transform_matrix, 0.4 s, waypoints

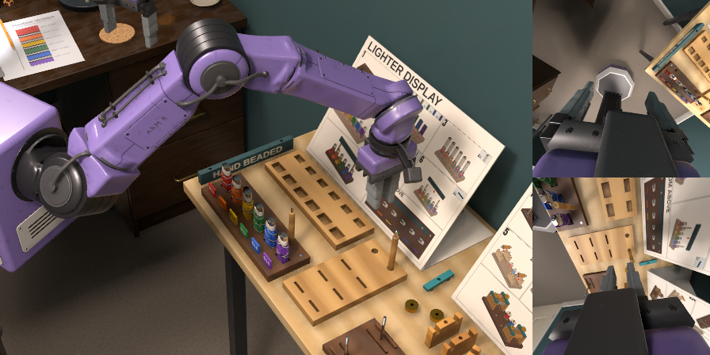R 462 -580 204, 0 1 -100, 90 -43 0, 22. L 491 17 324, 0 0 -100, 4 -100 0, 94. Base. Camera -503 -968 1225, 60 40 -69, 55 -84 0
right matrix: 0.432 0.902 0.000 0.462 0.902 -0.432 0.005 -0.580 0.005 -0.002 -1.000 0.204; gripper: 0.022
left matrix: 0.999 0.044 0.003 0.491 0.044 -0.999 -0.001 0.017 0.003 0.001 -1.000 0.324; gripper: 0.094
base: 0.000 0.000 0.000

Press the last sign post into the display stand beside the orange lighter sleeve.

right matrix: 0.435 0.901 0.003 0.472 0.901 -0.435 -0.002 -0.618 0.000 0.004 -1.000 0.112
left matrix: 0.999 0.044 0.001 0.491 0.044 -0.999 0.000 0.017 0.001 0.000 -1.000 0.324
